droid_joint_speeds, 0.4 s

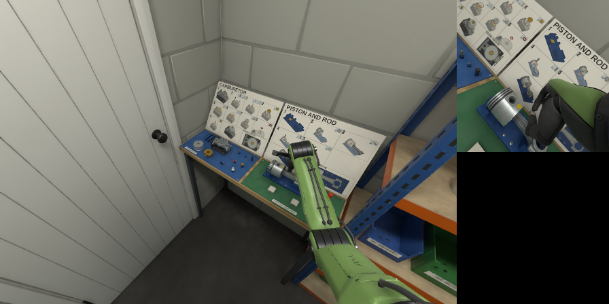R joints 29 20 80 -76 26, 621 -363 94, -1 -4 -100, 85 -52 1, 3, tips 17 33 106, 18 59 108, 6 44 65, -10 42 58. Torso joints 827. Base. Camera 132 -12 703, 71 -11 -69, -15 -99 0

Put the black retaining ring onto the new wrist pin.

[0.18, -0.15, -0.30, 0.18, -0.08, 1.00, 0.000, -0.005, 0.003, -0.002, 0.005, 0.001, 0.000, 0.000, 0.003, 0.000, 0.000, 0.005, 0.000, 0.000, 0.000, 0.000]
